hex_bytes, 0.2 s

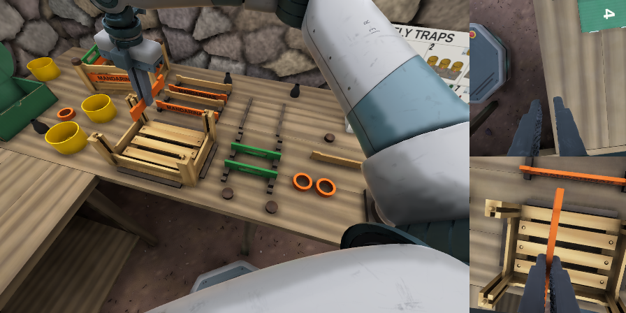R -247 368 457, -13 99 6, 95 14 -27, 7. L -515 341 99, 0 100 0, -96 0 28, 18. Base. Head -18 54. Camera 559, 0 81 58, 100 0 0

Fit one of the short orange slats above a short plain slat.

70A58485381D809802FFF800800800800800800DBD800800800800800
